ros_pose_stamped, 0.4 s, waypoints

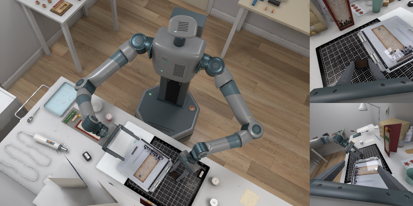R 686 -59 228, 4 85 -53, 85 -31 -42, 128. L 684 224 31, 47 -32 -82, -57 -82 0, 53. Base. Camera 1116 173 1676, -45 -12 -88, -34 94 4
right_pose: {position: {x: 0.6857, y: -0.0593, z: 0.2278}, orientation: {x: -0.768, y: -0.418, z: -0.253, w: 0.413}}
right_gripper: {position: 0.1280}
left_pose: {position: {x: 0.6839, y: 0.2238, z: 0.0313}, orientation: {x: 0.912, y: -0.283, z: 0.284, w: 0.089}}
left_gripper: {position: 0.0527}
base: {forward: 0.0000, left: 0.0000, turn_left: 0.000}

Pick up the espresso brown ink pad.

right_pose: {position: {x: 0.6847, y: -0.0556, z: 0.2142}, orientation: {x: -0.730, y: -0.441, z: -0.336, w: 0.398}}
right_gripper: {position: 0.1058}
left_pose: {position: {x: 0.6843, y: 0.1778, z: 0.0872}, orientation: {x: 0.917, y: -0.215, z: 0.269, w: 0.203}}
left_gripper: {position: 0.0444}
base: {forward: 0.0001, left: 0.0001, turn_left: 0.000}
